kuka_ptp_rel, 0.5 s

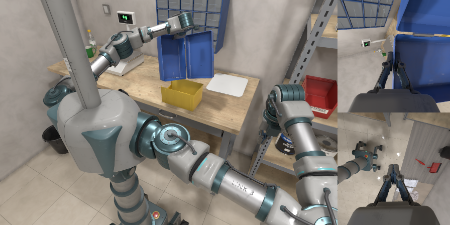R joints 100 104 -78 129 -80 97 -167, 294 -459 1126, 17 5 -98, 22 -98 -1, 0. L joints 109 1 -90 50 45 -100 -9, 708 119 1300, 59 60 -54, -40 -36 -84, 3. Torso joints 418. Base. Camera -256 -400 1637, 66 40 -64, 49 -87 -3

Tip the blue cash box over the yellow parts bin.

R: PTP_REL {A1 0.10, A2 -0.24, A3 0.21, A4 0.25, A5 0.10, A6 0.24, A7 0.49}
R: GRIP(1.0)
L: PTP_REL {A1 -0.01, A2 -6.77, A3 0.18, A4 -4.64, A5 0.24, A6 10.49, A7 -7.18}
L: GRIP(0.0)
SET_base({forward 0.0, left 0.6, turn_left 0.02})
